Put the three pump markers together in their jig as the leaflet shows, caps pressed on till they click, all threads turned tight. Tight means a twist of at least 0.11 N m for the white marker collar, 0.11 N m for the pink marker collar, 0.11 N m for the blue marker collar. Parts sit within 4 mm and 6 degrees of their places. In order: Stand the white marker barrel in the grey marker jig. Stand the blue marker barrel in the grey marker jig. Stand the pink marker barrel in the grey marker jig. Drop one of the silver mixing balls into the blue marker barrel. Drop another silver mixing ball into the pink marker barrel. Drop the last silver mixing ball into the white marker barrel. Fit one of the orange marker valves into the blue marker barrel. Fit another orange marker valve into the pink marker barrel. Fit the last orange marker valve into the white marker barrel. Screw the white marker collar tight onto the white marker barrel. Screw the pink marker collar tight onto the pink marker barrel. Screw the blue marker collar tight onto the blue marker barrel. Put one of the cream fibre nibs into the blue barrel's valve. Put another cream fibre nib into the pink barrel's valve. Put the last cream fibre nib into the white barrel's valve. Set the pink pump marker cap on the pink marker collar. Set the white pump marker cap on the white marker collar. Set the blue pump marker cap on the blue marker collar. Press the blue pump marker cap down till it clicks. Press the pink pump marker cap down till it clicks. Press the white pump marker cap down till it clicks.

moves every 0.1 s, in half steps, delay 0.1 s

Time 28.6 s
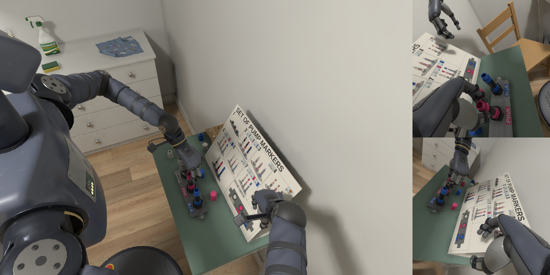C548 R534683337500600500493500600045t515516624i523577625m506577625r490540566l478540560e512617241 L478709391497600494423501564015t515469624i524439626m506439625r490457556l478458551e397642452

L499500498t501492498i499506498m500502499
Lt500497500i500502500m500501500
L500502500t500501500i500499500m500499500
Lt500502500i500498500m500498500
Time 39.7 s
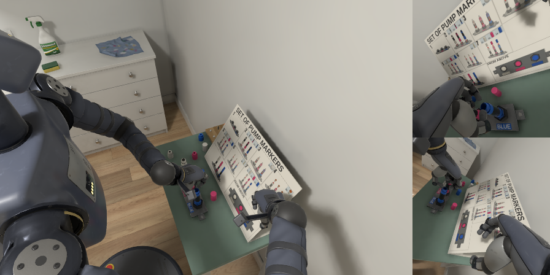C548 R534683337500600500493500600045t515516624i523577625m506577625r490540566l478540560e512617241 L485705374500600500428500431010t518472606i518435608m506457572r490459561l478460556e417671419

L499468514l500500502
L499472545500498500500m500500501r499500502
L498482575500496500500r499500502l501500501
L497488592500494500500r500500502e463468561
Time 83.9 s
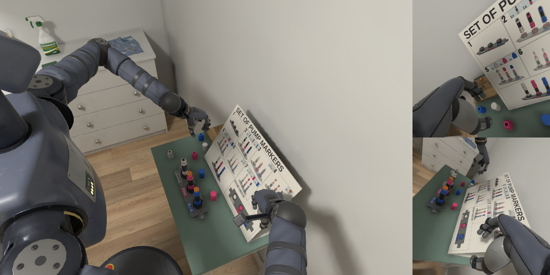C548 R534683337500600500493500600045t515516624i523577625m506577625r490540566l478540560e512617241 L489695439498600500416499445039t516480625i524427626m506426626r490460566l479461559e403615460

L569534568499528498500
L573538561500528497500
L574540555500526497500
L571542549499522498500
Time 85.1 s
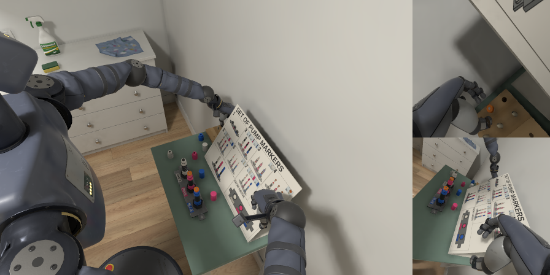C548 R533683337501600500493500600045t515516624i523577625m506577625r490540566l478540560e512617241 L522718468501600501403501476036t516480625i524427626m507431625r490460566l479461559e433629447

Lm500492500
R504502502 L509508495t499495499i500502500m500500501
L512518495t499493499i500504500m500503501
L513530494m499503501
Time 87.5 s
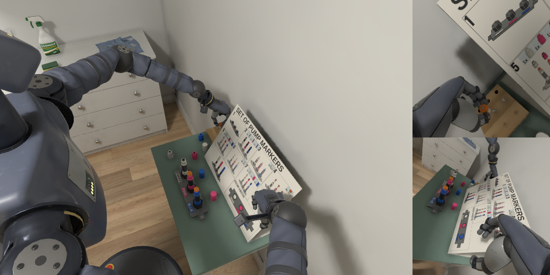C548 R534683337500600500493500600045t515516624i523577625m506577625r490540566l478540560e512617241 L510709462499600500400499493011t515472624i524445625m506445625r490460563l479461557e418619456

L411468445499538498500t501490497i499505498m500504498r500500497l500500498e412476520
L418468436500538500500t501489497i499506498m500505498r500500497l500500498
L429468426498536501500t500489497l500500498
L440468417498534501500r500499498l500499498
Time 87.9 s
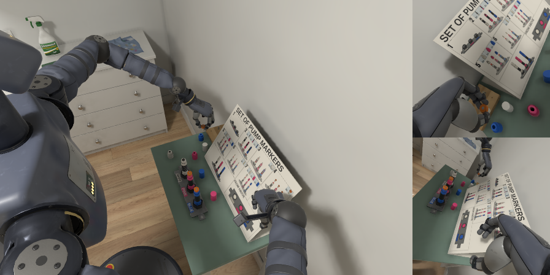C548 R534683337500600500493500600045t515516624i523577625m506577625r490540566l478540560e512617241 L490702451500600500402500521010t515471624i524445625m506445625r491460559l479461554e399613461

L452468410498534501500
L461468405498534501500
L471472401498534501500r499499499l500499499
L477478399500532500500
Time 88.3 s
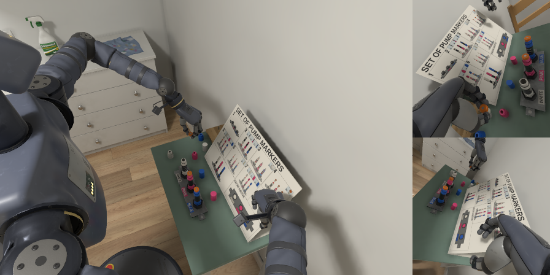C548 R534683337500600500493500600045t515516624i523577625m506577625r490540566l478540560e512617241 L479695432500600500410500545010t515471624i524445625m506445625r491459558l479460552e390611461

L480488406500522500500e517494501
L482500418498510501500t500493499i499504499m500503499r500499499l500499499
L487514442
L492524470m500503498
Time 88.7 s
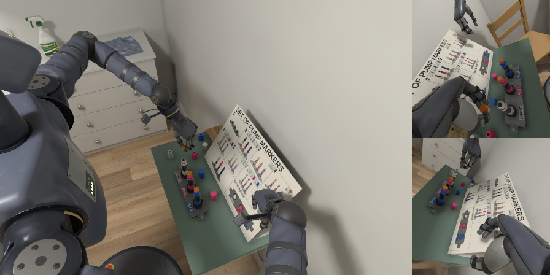C548 R534683337500600500493500600045t515516624i523577625m506577625r490540566l478540560e512617241 L474692411499600500419499559011t514471624i524445625m506445625r490458557l478459551e393610461

L498516489t501492498
L499506498
hold
hold
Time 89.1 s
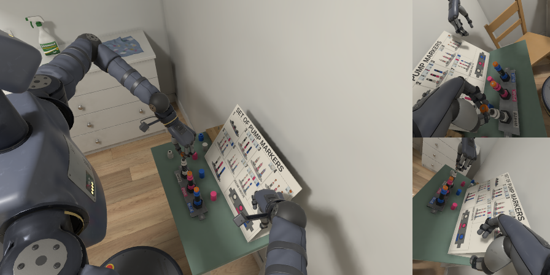C548 R534683337500600500493500600045t515516624i523577625m506577625r490540566l478540560e512617241 L473695407499600500419500559011t514471624i524445626m506445625r490458556l478458551e395612461

L500504503492500509500
L500508506484500519500
L503508503488500513500
L502508499
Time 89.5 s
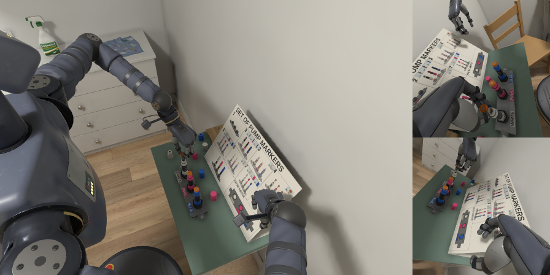C548 R534683337500600500493500600045t515516624i523577625m506577625r490540566l478540560e512617241 L472696408492600494419497559011t514471624i524445626m506445625r490458556l478458551e396612461

L499510498498500501500
L497512500
L500516500
L500518500
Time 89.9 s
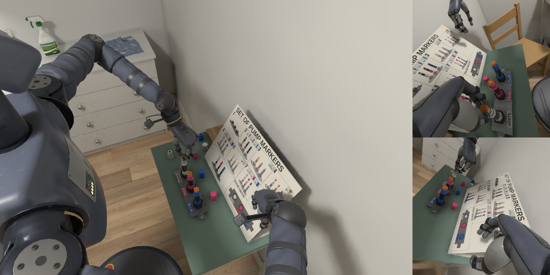C548 R534683337500600500493500600045t515516624i523577625m506577625r490540566l478540560e512617241 L472699408490599491419497559011t514471624i524445626m506445625r490458556l478458551e398613461

L500518500
L500516500
L500512500
hold
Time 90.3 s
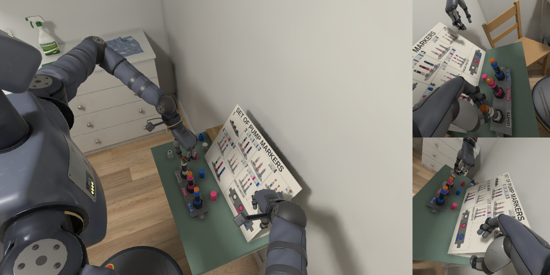C548 R534683337500600500493500600045t515516624i523577625m506577625r490540566l478540560e512617241 L473703408490599492419497559011t514471624i524445626m506445625r490458556l478458551e399614461

hold
L500504500t500494498m500502499
Lt500498500i500501500m500501500
Lt500501500i500499500m500499500
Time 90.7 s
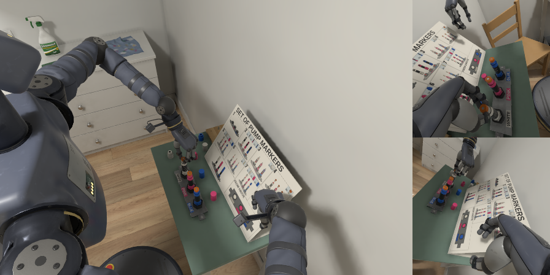C548 R534683337500600500493500600045t515516624i523577625m506577625r490540566l478540560e512617241 L473703408490599492419497559011t514471624i524445625m506445625r490458556l478458551e399615461

Lt500502500i500497500m500498500
Lt500503500i500496500m500496500
Lt500504500i500496500m500495500
L500496500t501510500i500484500m500485500r500500503l500502504
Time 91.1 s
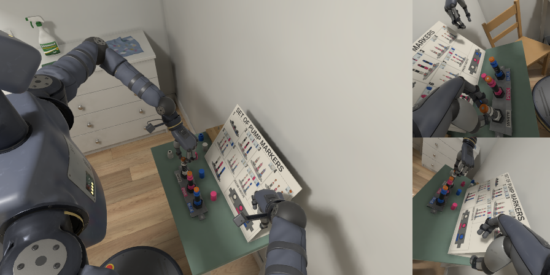C548 R534683337500600500493500600045t515516624i523577625m506577625r490540566l478540560e512617241 L473704408490599492419497559017t514474624i524442626m506442625r490458556l478458551e400615461

L497488500t501512500i500482500m500482500r500501504l500501503
L495474504t501507500r500500505l501502506
L492462512502496499500t500501500r500500504l500500503
L474464538505476496500r500500503l500500503
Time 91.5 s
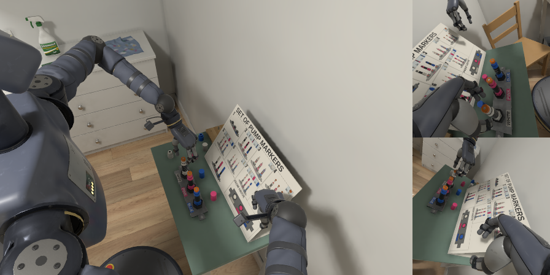C548 R534683337500600500493500600045t515516624i523577625m506577625r490540566l478540560e512617241 L472700408490599492419497559045t515485624i524424626m507424625r490458561l478460556e398614461

L454476563508456493500r500500502l500500502
L445502574509452492500r500500502
L445528574508458493500
L449554567507462496500r500501501l501500501
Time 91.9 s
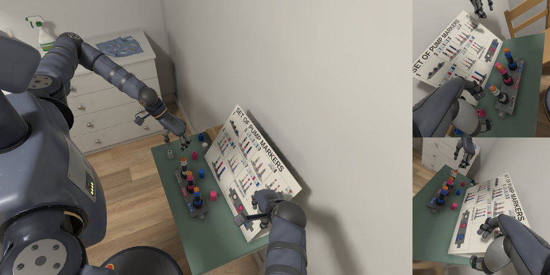C548 R534683337500600500493500600045t515516624i523577625m506577625r490540566l478540560e512617241 L463697422497600495405499532045t515483624i524423626m507423625r490458564l478460558e380610460

L459568559509466498500r500501501
L470572544506478498500
L479566531503490497500r500501501l500501501
L487554516
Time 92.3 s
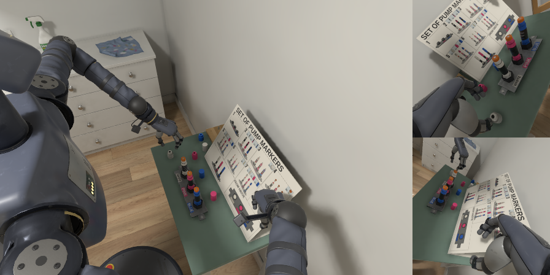C548 R534683337500600500493500600045t515516624i523577625m506577625r490540566l478540560e512617241 L455712434500600499401500512045t515483624i524423626m507423625r490459565l479460559e373612459

L494538508
L500520503
hold
hold
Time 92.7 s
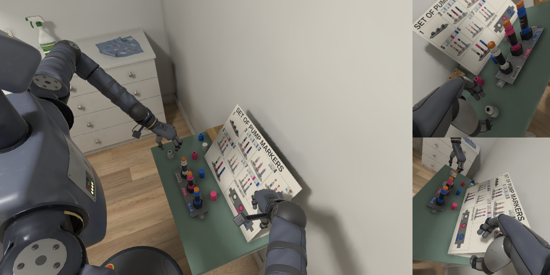C548 R534683337500600500493500600045t515516624i523577625m506577625r490540566l478540560e512617241 L453719435500600499401500511045t515483624i524423626m507423625r490460566l478461560e375616459

hold
L500514500t500496500i500505500m500504500
L500530500t500495500i500506500
L500538500t500495500i500506500m500504500
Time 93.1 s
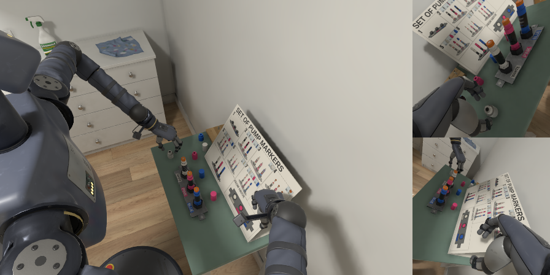C548 R534683337500600500493500600045t515516624i523577625m506577625r490540566l478540560e512617241 L454721435500600500401500511041t515481624i524426626m506425625r490460566l478461560e375617459

L500538500t500496500i500506500m500504500
L499530498t500496500i500506500m500504500
L499518498t500496500i500506500m500504500
L498508501t500496500i500506500m500504501
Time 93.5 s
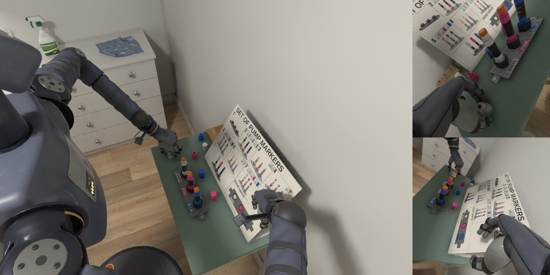C548 R534683337500600500493500600045t515516624i523577625m506577625r490540566l478540560e512617241 L453728435500600499401500511029t515476624i524434626m506430625r490460566l478461560e377622458

Lt500495500i500506500m500504501
Lt500495500i500507500m500505500
Lt500500499i500502500m500506500
Lt500501500i499501499m500506500
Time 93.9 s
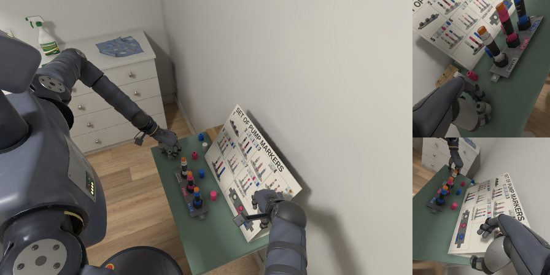C548 R534683337500600500493500600045t515516624i523577625m506577625r490540566l478540560e512617241 L453729435500600500401500511021t515473625i525439627m506436626r490460566l478461560e377623458

Lm500503500
Lt501491499i499506499m500501499l500500499
L500498500t501485497i499509498m500502498r500500497l501500497e507496502
L502482499t501487497i499507498
